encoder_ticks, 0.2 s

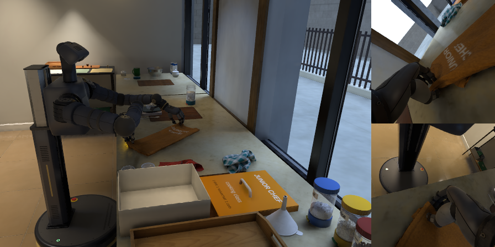R joints 85 33 -91 119 101 -74 -51, 351 -55 27, 18 -18 -97, -68 69 -25, 22, tips 15 28 124, 21 65 125, 4 65 125, -12 65 122, -27 67 109. L joints 49 47 -49 96 52 -46 0, 654 211 27, 36 -2 -93, -75 59 -30, 23, tips 15 -28 124, 21 -65 125, 4 -66 125, -13 -66 122, -28 -68 109. Torso joints 558. Base. Camera 466 -1576 707, 12 93 -35, 99 -13 1
3010,2425,1013,3401,3203,1203,1462,22,15,28,124,21,65,125,4,65,125,-12,65,122,-27,67,109,2602,2582,1495,3138,2643,1530,2049,23,15,-28,124,21,-65,125,4,-66,125,-13,-66,122,-28,-68,109,558,0,0,2048

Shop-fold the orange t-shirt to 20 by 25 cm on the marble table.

2987,2446,1031,3390,3235,1219,1426,22,15,28,124,21,64,125,4,65,125,-12,65,122,-27,67,109,2644,2571,1482,3102,2719,1467,2008,23,15,-28,124,21,-66,126,4,-66,125,-13,-66,122,-28,-68,109,558,0,0,2048
